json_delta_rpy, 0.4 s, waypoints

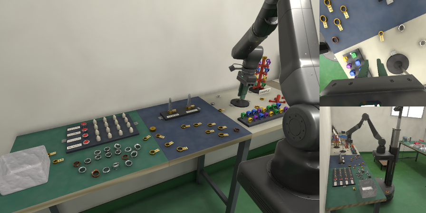R 561 -168 912, 2 9 -100, 98 -19 0, 24. Base. Camera -235 500 1358, 86 -23 -47, -27 -96 -3

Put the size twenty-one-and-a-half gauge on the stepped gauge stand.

{"arm": {"position": {"x": 17.9, "y": -155.2, "z": -50.1}, "rotation": {"roll": -0.5, "pitch": -0.1, "yaw": -5.8}}, "base": {"forward": 0.0, "left": 0.2, "turn_left": 0.0}}
